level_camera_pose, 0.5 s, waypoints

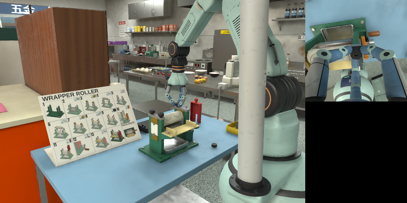R 117 303 1041, 0 100 0, 100 0 5, 19, tips 0 -18 146, 16 9 146, -16 7 146. Base. Camera 501, 0 27 96, 100 0 0
R529576510500600500600500505019t500500500i500500500m500500500 B500500500

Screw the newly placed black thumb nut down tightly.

R529576511500600500565500424024t500496500i503502500m497502500
